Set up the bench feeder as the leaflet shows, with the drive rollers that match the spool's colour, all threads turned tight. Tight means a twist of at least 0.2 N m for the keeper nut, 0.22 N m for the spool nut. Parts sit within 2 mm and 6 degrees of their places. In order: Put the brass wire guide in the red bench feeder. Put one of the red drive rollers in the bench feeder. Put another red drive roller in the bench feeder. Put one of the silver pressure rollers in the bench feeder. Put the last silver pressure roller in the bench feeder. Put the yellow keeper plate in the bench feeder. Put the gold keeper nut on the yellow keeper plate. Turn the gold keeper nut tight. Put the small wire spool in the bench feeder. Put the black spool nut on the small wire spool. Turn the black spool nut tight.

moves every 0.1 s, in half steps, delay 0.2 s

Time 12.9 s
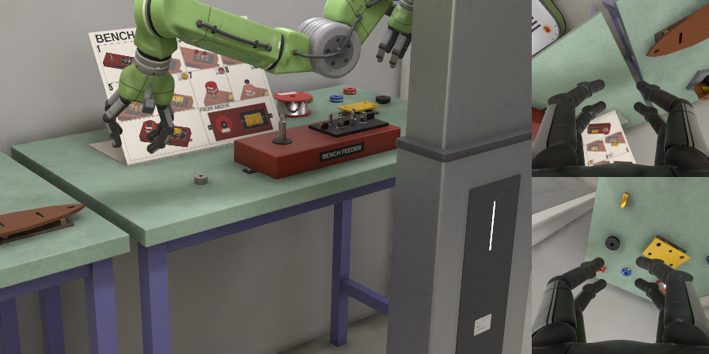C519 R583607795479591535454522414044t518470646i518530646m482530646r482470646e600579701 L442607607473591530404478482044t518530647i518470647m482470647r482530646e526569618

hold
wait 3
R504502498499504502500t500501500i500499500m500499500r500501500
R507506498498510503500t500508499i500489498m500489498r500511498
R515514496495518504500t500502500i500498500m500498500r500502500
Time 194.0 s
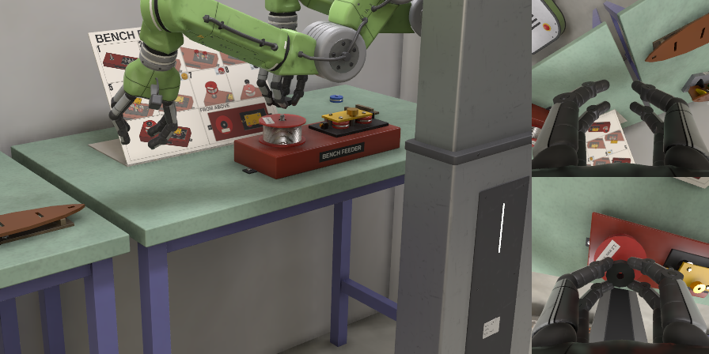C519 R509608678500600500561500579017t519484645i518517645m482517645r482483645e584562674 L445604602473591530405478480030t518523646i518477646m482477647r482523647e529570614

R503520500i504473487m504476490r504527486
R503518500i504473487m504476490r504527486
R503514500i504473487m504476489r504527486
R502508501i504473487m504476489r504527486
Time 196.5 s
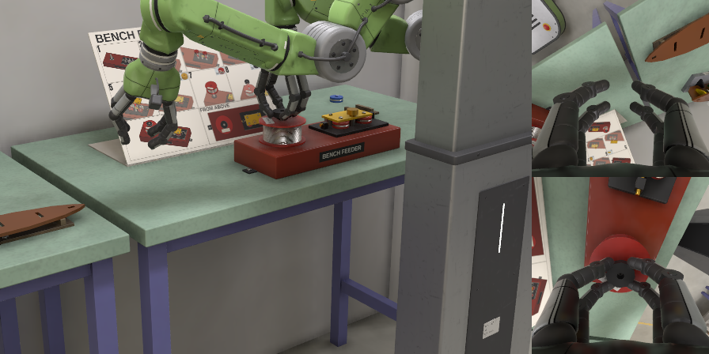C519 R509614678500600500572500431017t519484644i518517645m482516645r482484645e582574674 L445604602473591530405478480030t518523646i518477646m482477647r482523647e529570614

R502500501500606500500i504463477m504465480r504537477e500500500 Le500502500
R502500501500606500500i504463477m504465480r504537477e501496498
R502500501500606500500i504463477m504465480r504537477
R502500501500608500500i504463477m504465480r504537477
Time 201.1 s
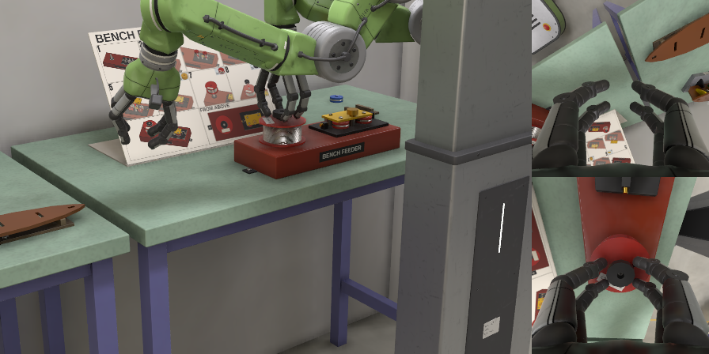C519 R509614678500600500574500433035t518474646i518525647m482526647r482474646e584566674 L445604602473591530405478480030t518523646i518477646m482477647r482523647e528570614

R503498500499390502500
R503498500499388502500
R502498501502388501500e503496500
R503498500500390500500e500504500
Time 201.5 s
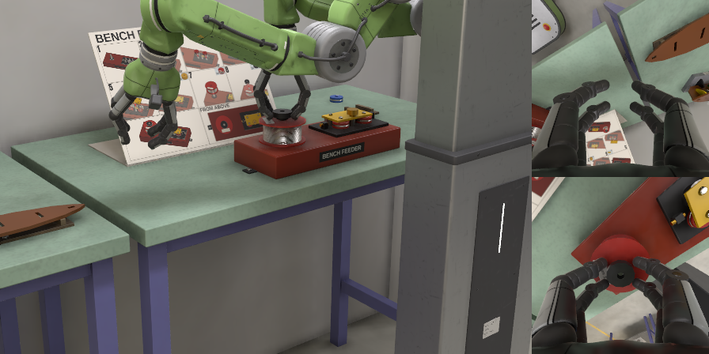C519 R509614678501600500600499509035t518474646i518525647m482526647r482474646e585562674 L445604602473591530405478480030t518523646i518477646m482477647r482523647e528570614

R503500500499390502500
R502498501499388502500
R502500501500388500500
R503498500500398500500
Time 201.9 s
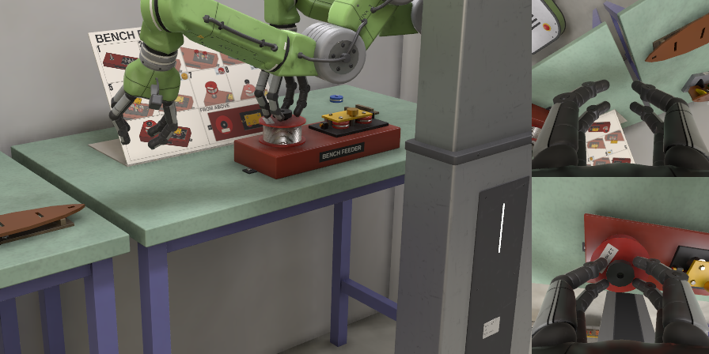C519 R509614678500600500561500579035t518474646i518525647m482526647r482474646e585561674 L445604602473591530405478480030t518523646i518477646m482477647r482523647e528571614

R503498500500436500500
R503498500500476500500
hold
hold
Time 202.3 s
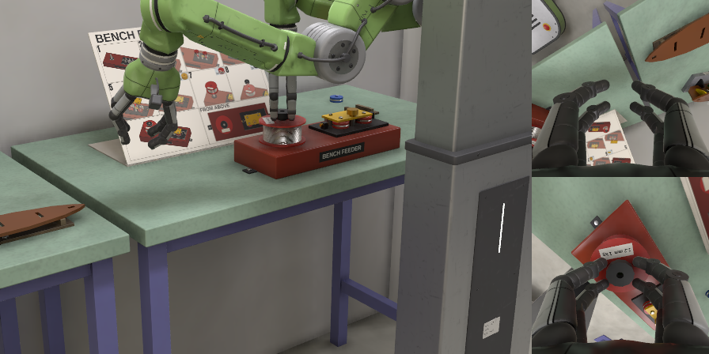C519 R509614678500600500497500600035t518474646i518525647m482526647r482474646e585558674 L445604602473591530405478480030t518523646i518477646m482477647r482523647e528571614

Rt500502500i500497500m500497500r500502500
Rt500508500i500491500m500491500r500508500
Rt500506500i500495500m500495500r500505500e500512500 Le500498500
R502500501500502500500t500508498i500488496m500488496r500512497
R502500501500508500500t500518492i500473487m500474488r500526488
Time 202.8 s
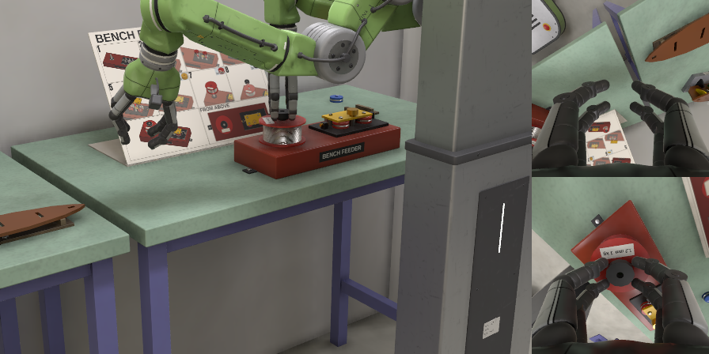C519 R509614678500600500495500600029t518477646i518522647m482523647r482476646e585558674 L445604602473591530405478480030t518523646i518477646m482477647r482523647e528571614

R502500501500516500500t500521491i500470485m500470486r500530486
R503498500499532502500t500520491i500472487m500473487r500528487
R503496500502550501500i500474487
R503498500502578501500
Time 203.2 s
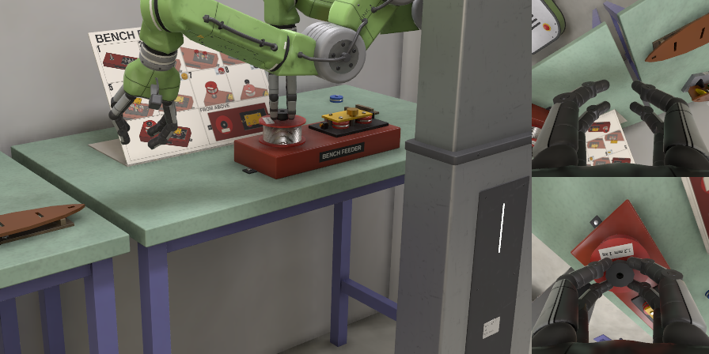C519 R509614678501600500501500600019t519482645i518517645m482517645r482482645e585560674 L445604602473591530405478480030t518523646i518477646m482477647r482523647e528570614

R500498500500600500500
R500496500500610500500t499520491i500471486m500472486r500529486
R502496501500612500500t499523489i500468483m500468483r500532483
R500498500500612500500t499525487i500464480m500465480r500536480
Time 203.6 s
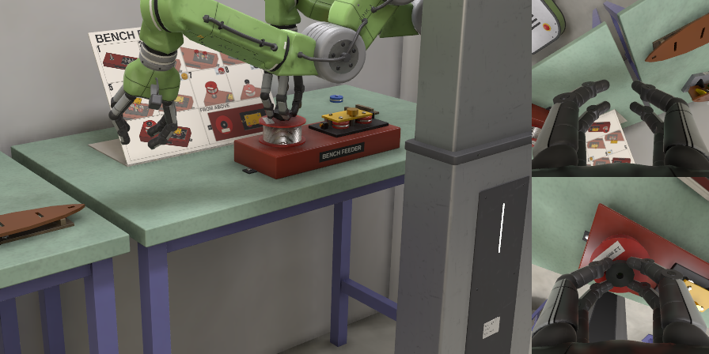C519 R509614678500600500552500585018t519482645i518517645m482517645r482482645e585563674 L445604602473591530405478480030t518523646i518477646m482477647r482523647e528570614

R500498500500612500500t499527486i500463478m500463478r500538478
R502496501501612498500r500537478e496508499
R502496501501612498500t499526486
R502496501502612501500
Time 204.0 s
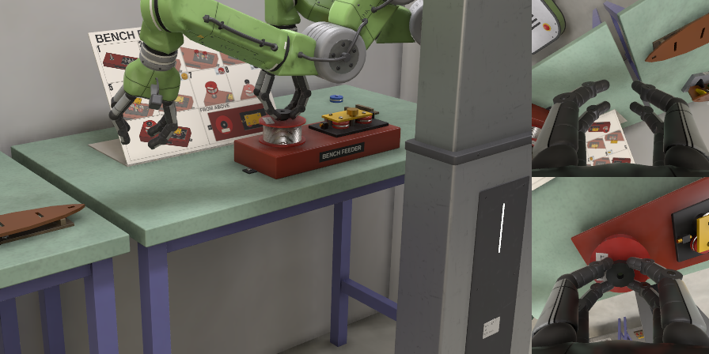C519 R509614678500600499598500519017t519483645i518517645m482517645r482483645e584567674 L445604602473591530405478480030t518523646i518477646m482477647r482523647e528570614

R502496501502612501500
R502496501500612500500
R502496501500612500500
R502496501500612500500
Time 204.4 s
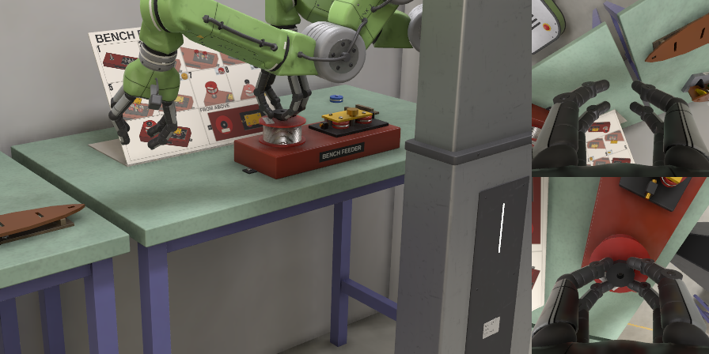C519 R509614678500600500581500441017t519483645i518517645m482517645r482483645e583571674 L445604602473591530405478480030t518523646i518477646m482477647r482523647e528570614

R502496501500612500500e494506501
R502496501500612500500
R502496501500612500500e496498499
R502496501500612500500e500492500 Le498508499
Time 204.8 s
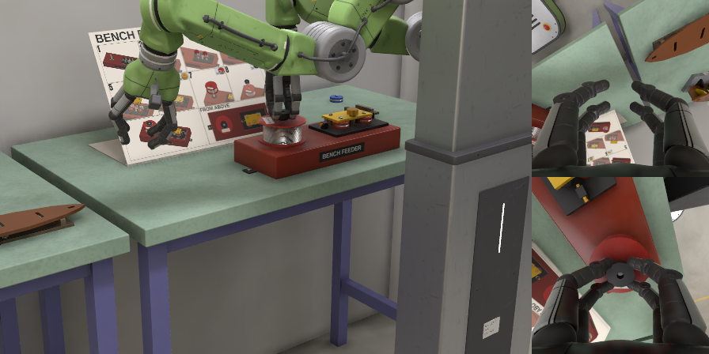C519 R509614678500600500511500401017t519483645i518517645m482517645r482483645e582574674 L445604602473591530405478480030t518523646i518477646m482477647r482523647e528570614

R502496501500612500500
R502496501500612500500e496502499
R502496501500612500500e496498499
R502496501500612500500e497498500
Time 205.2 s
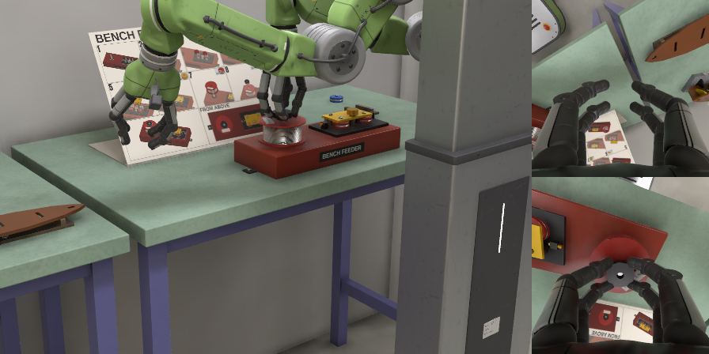C519 R509614678500600500434500425017t519483645i518517645m482517645r482483645e582575674 L445604602473591530405478480030t518523646i518477646m482477647r482523647e528571614

R502496501500612500500e497498500
R502496501500612500500e498496499
R502496501500604500500
R503496500500566500500
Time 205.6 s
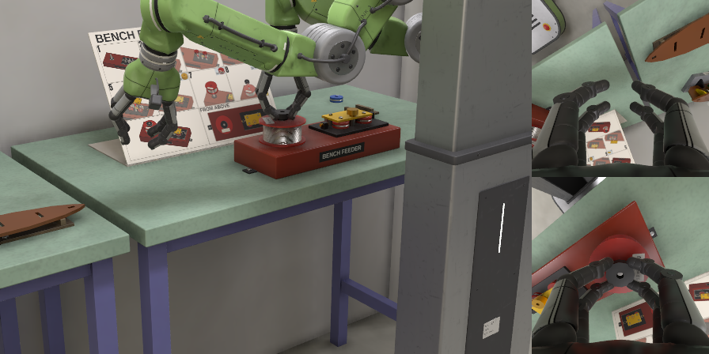C519 R509614678500600500400500498017t519483645i518517645m482516645r482483645e582575674 L445604602473591530405478480030t518523646i518477646m482477647r482523647e528571614

hold
Rt499524488i501465481m501467481r501534481
Rt499518492i501473488m501475488r501526488
Rt499513494i501479491m501480491r501520491
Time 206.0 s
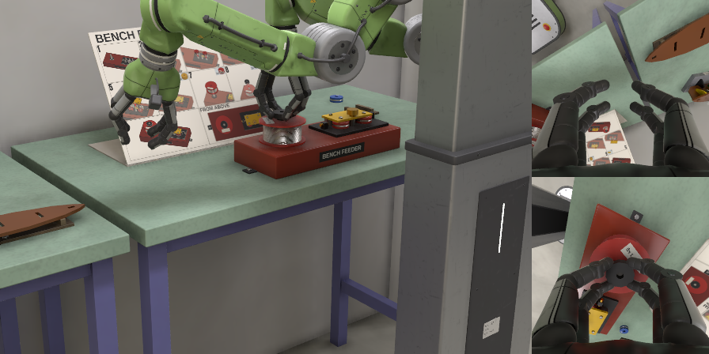C519 R509614678500600500411500546017t519483645i518517645m482516645r482483645e582576674 L445604602473591530405478480030t518523646i518477646m482477647r482523647e528571614

Rt500505499i500492498m500493498r500507498
Rt500499500i500499500m500499500r500501500
R503498500i500501500m500501500r500500499
R503498500500498500500t500499499i500501499m500501499r500500499
R503498500500492500500t500499499i500501499m500502499r500499499
R503500500500486500500t500497500i500503500m500503500r500498500
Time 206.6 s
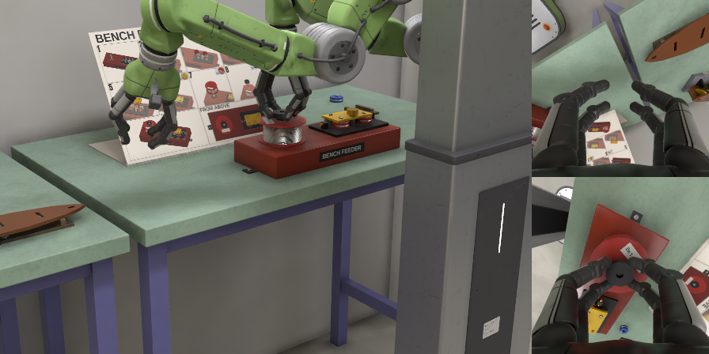C519 R509614678500600500411500546022t520480646i518519646m482518646r482480646e582575674 L445604602473591530405478480030t518523646i518477646m482477647r482523647e528571614

R503500500500470500500i500503500m500503500r500498500
R503500500500448500500
R503498500499422502500
R503498500499400502500t499499500i500502500m500503500r500498500
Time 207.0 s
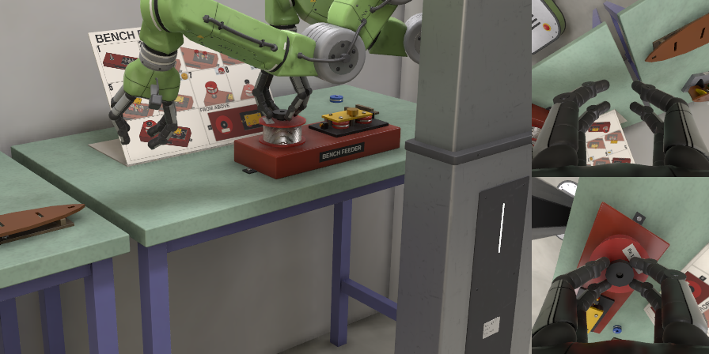C519 R509614678500600500406500535027t520478645i518521646m482521645r482478645e582575674 L445604602473591530405478480030t518523646i518477646m482477647r482523647e528571614

R503498500500390500500t499498501m500503501r500498501
R503500500500388500500i500502501
R503500500500388500500t500498501i500502501m500502501r500498501
R502498501500390500500
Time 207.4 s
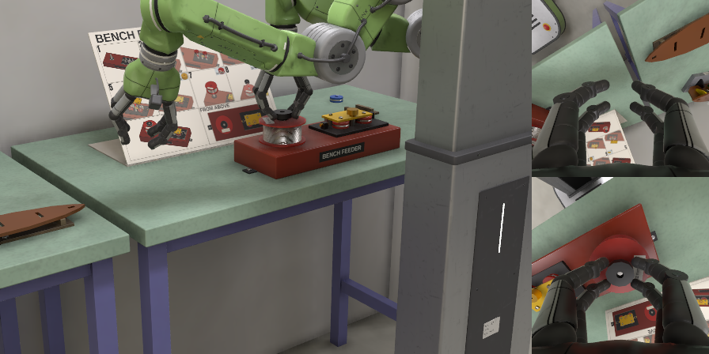C519 R509614678500600500405500468031t519477646i518524646m482524645r482476646e583572674 L445604602473591530405478480030t518523646i518477646m482477647r482523647e528571614

R502498501500390500500t500499500
R503498500500388500500
R503498500500388500500
R503498500499388502500
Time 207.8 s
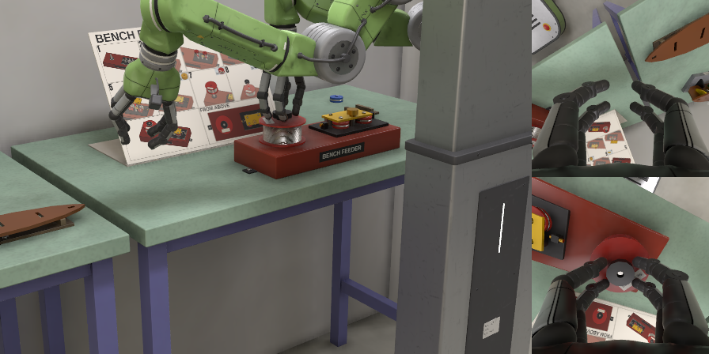C519 R508614678500600500459500409034t519475647i518525647m482525646r482475647e583569674 L445604602473591530405478480030t518523646i518477646m482477647r482523647e528571614

R503500500499388502500
R503500500500388500500i500501500
R502498501500390500500
R503498500500388500500
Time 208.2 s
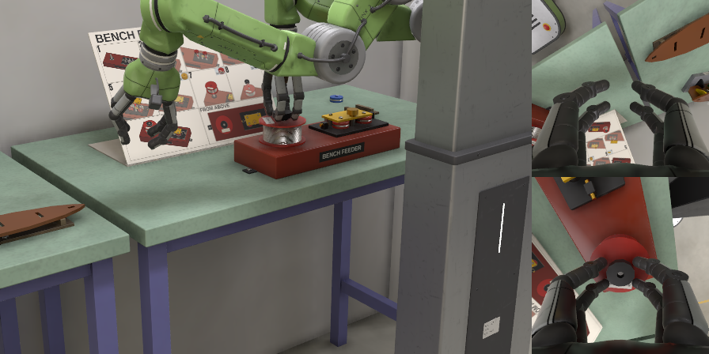C519 R509614678500600499540499409035t519474646i518525647m482525646r482475647e584565674 L445604602473591530405478480030t518523646i518477646m482477647r482523647e528571614

R503498500499388502500e503496500
R503498500500388503500
R503500500502390501500e501502498
R503498500500388500500e500500500
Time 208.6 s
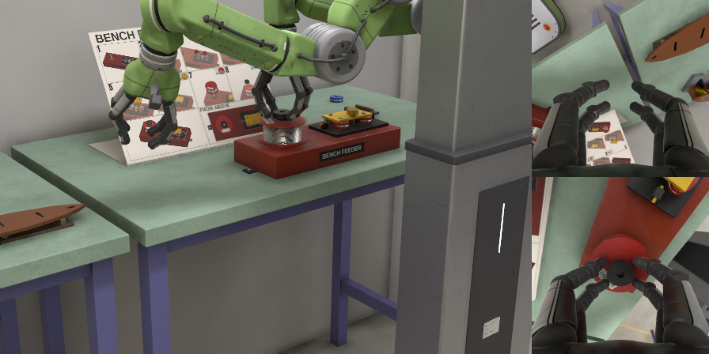C519 R509614678501600500595499468036t519474646i518526647m482525646r482475647e584562674 L445604602473591530405478480030t518523646i518477646m482477647r482523647e528571614

R502498501500388500500e499502502
R502498501500388500500e500502500
R503500500500388500500 Le502496501
R503498500499388502500e500504500 Le502492501
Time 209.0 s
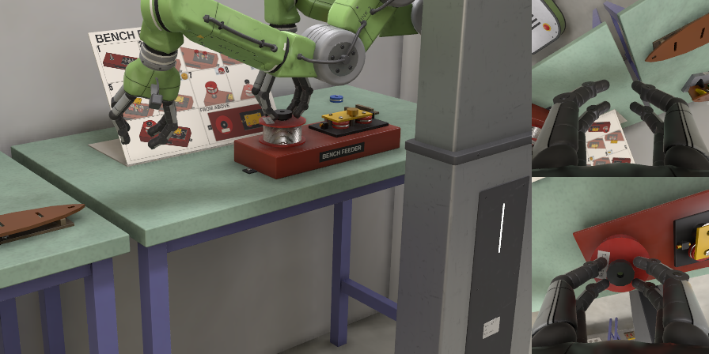C519 R509614678500600500588500548036t519474646i518526647m482525646r482475647e585562674 L445604602473591530405478480030t518523646i518477646m482477647r482523647e528571614

R503500500499388502500
R503500500500396500500e500506500
R503496500500436500500
R503500500500476500500
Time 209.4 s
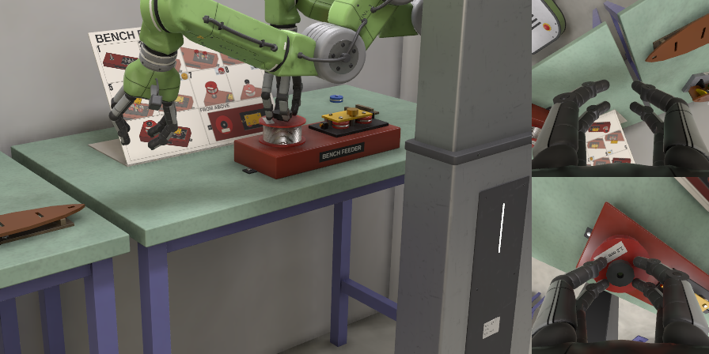C519 R509614678500600500524500597036t519474646i518526647m482525646r482475647e585562674 L445604602473591530405478480030t518523646i518477646m482477647r482523647e528571614

R502500501
hold
Rt500502500i500497500m500498500r500503500
Rt500508500i500491500m500492500r500508500
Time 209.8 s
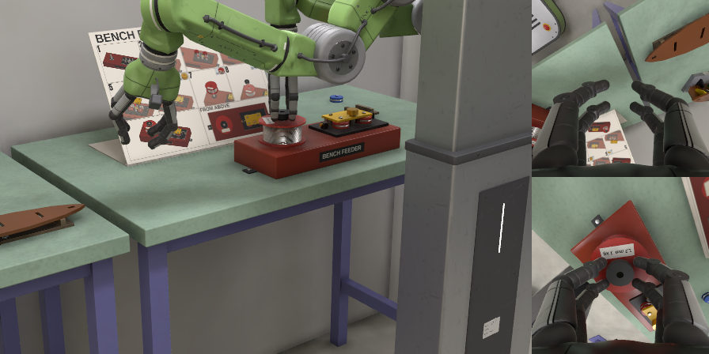C519 R509614678500600500495500600036t519474646i518526647m482525646r482475647e585562673 L445604602473591530405478480030t518523646i518477646m482477647r482523647e528571614

Rt500504500i500497500m500498500r500502500
R503498500500502500500t500508497i500487496m500487496r500513496
Rt500517493i500475489m500475489r500526489
R502498501500508500500t500525488i500465481m500465482r500536481
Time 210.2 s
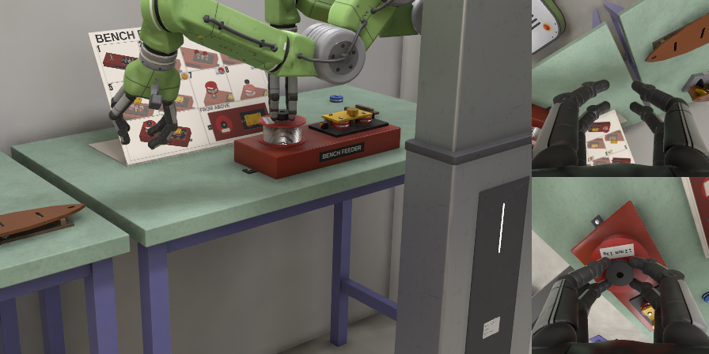C519 R509614678500600500495500600025t519479646i518521647m482521646r482479647e585562674 L445604602473591530405478480030t518523646i518477646m482477647r482523647e528571614

R502498501500516500500i500466481m500467482
R502498501500532500500r500534481
R500496500500550500500t499523488i500466481m500467482r500535480
R500496500502576501500t498524488m500467481
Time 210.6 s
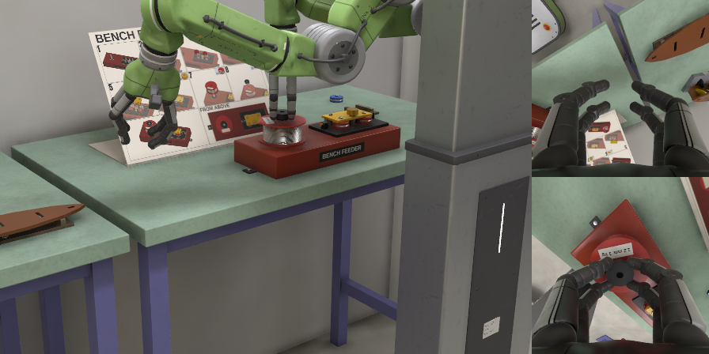C519 R509614678500600500504500600017t520483645i518517645m482516645r482483645e585563674 L445604602473591530405478480030t518523646i518477646m482477647r482523647e528571614

R500498500502600501500t498525487i500463478m500464479r500538477
R500496500500610500500
R502496501500612500500t499525487
R502498501502612501500r500537478
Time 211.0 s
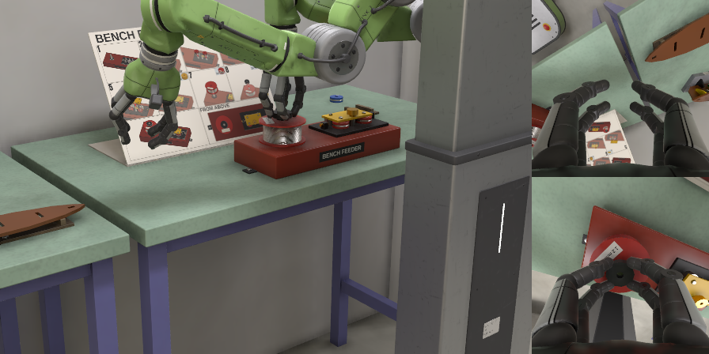C519 R509614678500600500560500580017t519483645i518516645m482516645r482483645e584566674 L445604602473591530405478480030t518523646i518477646m482477647r482523647e528571614

R500498500502612501500
R502496501500614500500
R502496501500612500500
R502496501500612500500
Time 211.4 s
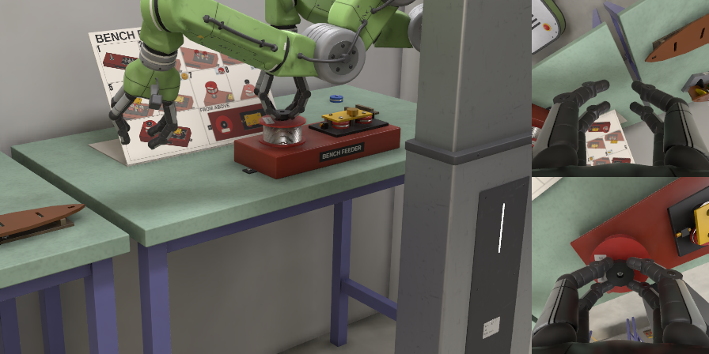C519 R509614678500600500600500509017t519483645i518516645m482516645r482483645e584570674 L445604602473591530405478480030t518523646i518477646m482477647r482523647e528571614

R502496501500612500500
R502496501500612500500e494502501
R502496501501612498500
R502496501501612498500e496498499
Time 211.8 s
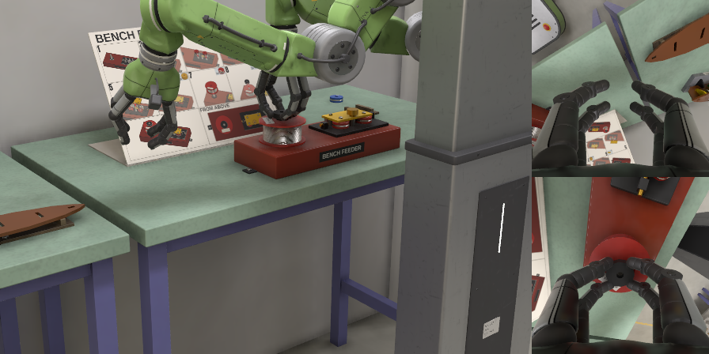C519 R509614678500600500574500433017t520483645i518517645m482516645r482483645e582574674 L445604602473591530405478480030t518523646i518477646m482477647r482523647e528571614

R502496501500612500500e498498499
R502496501500612500500e498498499
R502496501500612500500e498498499
R502496501500612500500e498496499
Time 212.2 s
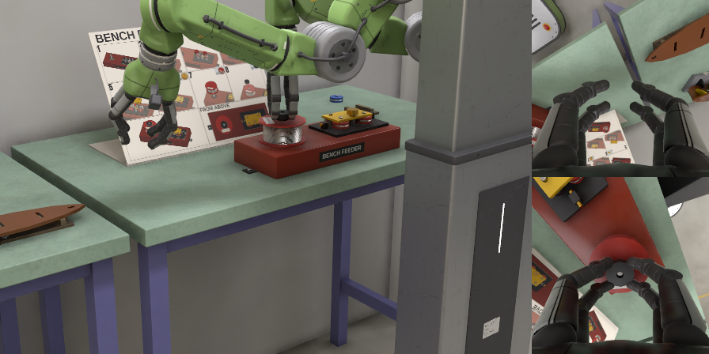C519 R509614678500600500501500400017t520483645i518517645m482516645r482483645e582574674 L445604602473591530405478480030t518523646i518477646m482477647r482523647e528570614

R502496501500612500500e498496499
R503496502500612500500e498498499
R502496501500612500500e500498500
R502498501500612500500e498498499
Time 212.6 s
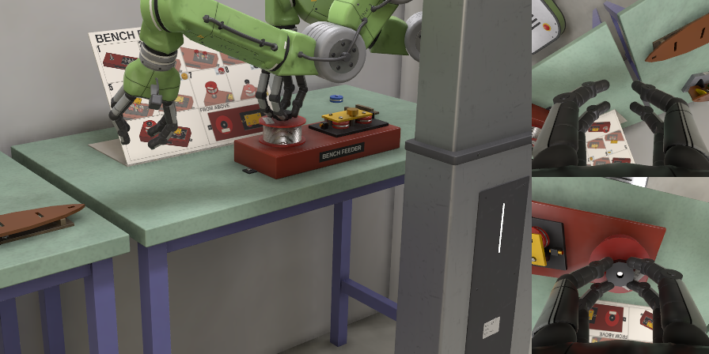C519 R509614678500600500427500432017t520483645i518517645m482516645r482483645e582574674 L445604602473591530405478480030t518523646i518477646m482477647r482523647e528570614

R503496500500612500500
R503496500500612500500e498502499
R503498500500604500500
R503496500500566500500
